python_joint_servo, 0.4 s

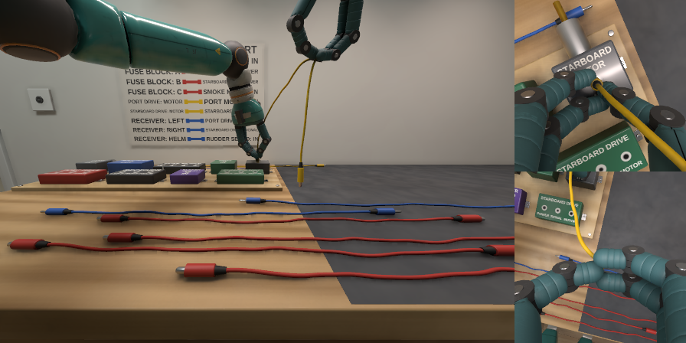R joints 129 66 -67 108 96 -89 148, 517 -98 247, 40 14 -91, 27 -96 -4, 0, tips 0 -6 129, 12 3 130, -12 4 131. L joints 112 33 -67 58 -97 75 -69, 689 0 69, 28 -24 -93, -48 -88 8, 0, tips 0 6 144, 12 -12 147, -12 2 142. Torso joints 397. Base. Head 0 13. Camera 190 0 126, 98 0 -22, 0 -100 0
right.servo_j([2.249, 1.154, -1.167, 1.888, 1.683, -1.551, 2.591])
right.gripper.move(0.000)
right.move_thumb(0.000, -0.006, 0.129)
right.move_index(0.012, 0.003, 0.130)
right.move_middle(-0.012, 0.004, 0.131)
left.servo_j([1.949, 0.581, -1.163, 1.009, -1.688, 1.310, -1.203])
left.gripper.move(0.000)
left.move_thumb(0.000, 0.006, 0.144)
left.move_index(0.012, -0.012, 0.147)
left.move_middle(-0.012, 0.002, 0.142)
torso.move(0.397)
base.move(0.000, 0.000, 0.000)
head.move(0.000, 0.219)

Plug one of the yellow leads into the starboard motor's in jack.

right.servo_j([2.249, 1.152, -1.168, 1.884, 1.683, -1.551, 2.588])
right.move_thumb(0.000, -0.002, 0.126)
right.move_index(0.012, 0.000, 0.129)
right.move_middle(-0.012, 0.000, 0.129)
left.servo_j([1.941, 0.575, -1.167, 1.000, -1.690, 1.307, -1.207])
left.move_thumb(0.000, -0.017, 0.131)
left.move_index(0.012, 0.012, 0.136)
left.move_middle(-0.012, 0.011, 0.137)
